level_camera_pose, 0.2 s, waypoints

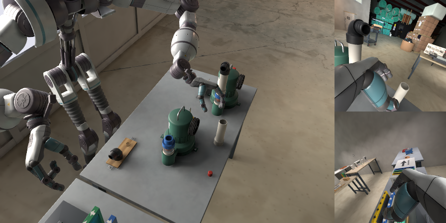R -288 706 447, 70 64 -31, -42 1 -91, 35, tips 21 20 153, 22 96 155, 9 55 93. L 242 933 993, 24 68 -69, -94 0 -33, 69, tips 21 -14 154, 33 -103 155, 9 -103 155. Base. Camera 1125, 1 70 72, 100 -1 0
R428677362570564469458501409035t500500500i500500500m500500500 L560733498524568431406500467069t500500500i500500500m500500500 B500500500

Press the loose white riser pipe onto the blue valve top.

Rm500499500 L564741496528563427407500464069
